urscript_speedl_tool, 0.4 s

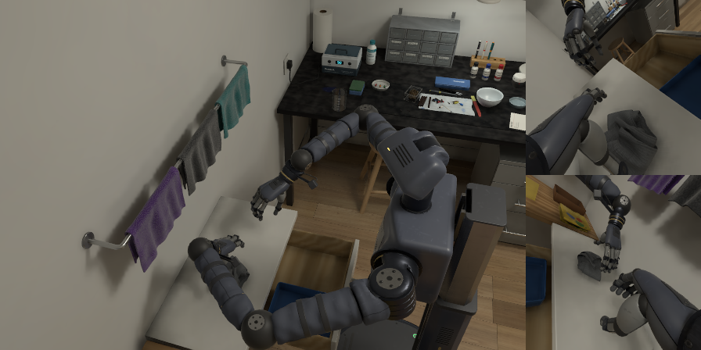R -51 1200 1106, -22 97 -13, -82 -25 -51, 50, tips 15 15 124, 21 80 125, 4 81 125, -13 82 122, -27 83 110. L -181 1253 933, 0 100 0, -43 0 -90, 96, tips 15 35 107, 21 -129 107, 4 -129 109, -12 -129 106, -30 -123 86. Base. Camera 1458, -4 68 74, 100 6 0

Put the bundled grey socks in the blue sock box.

speedl(in_tool([-0.017, -0.062, -0.035, -0.29, -0.12, 0.33]), a=5) # right
rq_move(162) # right
set_thumb([0.001, 0.013, -0.001]) # right
set_index([0.000, -0.011, -0.001]) # right
set_middle([0.000, -0.010, -0.001]) # right
set_ring([0.000, -0.009, 0.000]) # right
set_little([-0.002, -0.010, 0.000]) # right
speedl(in_tool([0.008, 0.008, 0.086, 0.00, -0.01, 0.08]), a=5) # left
rq_move(0) # left
set_thumb([0.000, 0.000, 0.000]) # left
set_index([0.000, 0.002, 0.003]) # left
set_middle([0.000, 0.000, 0.000]) # left
set_ring([0.000, 0.002, 0.002]) # left
set_little([-0.001, 0.001, 0.003]) # left
set_base([0.000, 0.000, 0.000])
